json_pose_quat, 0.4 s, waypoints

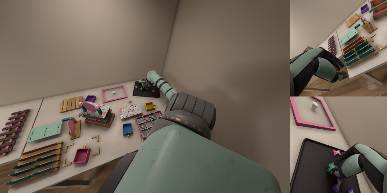R 401 -620 31, 0 0 -100, 99 -15 0, 4, tips 12 27 105, 14 51 106, 6 37 58. L 423 238 195, 0 0 -100, -93 38 0, 14, tips 13 -26 105, 17 -52 106, 3 -52 106. Base. Head -59 46. Camera 65 -70 637, 31 -59 -75, -85 -52 5
{"right": {"position": [0.401, -0.620, 0.031], "rotation": [0.001, -0.757, -0.654, 0.001], "gripper": 0.004, "thumb": [0.012, 0.027, 0.105], "index": [0.014, 0.051, 0.106], "middle": [0.006, 0.037, 0.058]}, "left": {"position": [0.423, 0.238, 0.195], "rotation": [0.002, -0.558, 0.830, 0.000], "gripper": 0.014, "thumb": [0.013, -0.026, 0.105], "index": [0.017, -0.052, 0.106], "middle": [0.003, -0.052, 0.106]}, "base": [0.000, 0.000, 0.000], "head": [-1.024, 0.810]}

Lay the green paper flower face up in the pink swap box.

{"right": {"position": [0.401, -0.619, 0.056], "gripper": 0.000, "thumb": [0.013, 0.035, 0.103], "index": [0.014, 0.044, 0.104], "middle": [0.005, 0.037, 0.055]}, "left": {"index": [0.017, -0.053, 0.106]}, "head": [-1.023, 0.810]}
